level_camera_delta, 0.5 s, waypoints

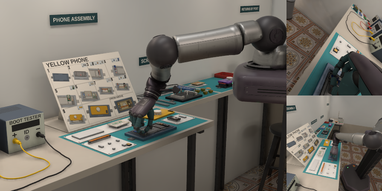R -2 512 1477, 0 100 0, -69 0 -72, 1, tips 17 34 106, 19 56 109, 6 44 66, -10 42 59, -21 41 54. Camera 525, 0 24 97, 100 0 0

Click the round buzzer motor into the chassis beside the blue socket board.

R499506499500498500499t500503498i501497498m500499501r500499501l500500500
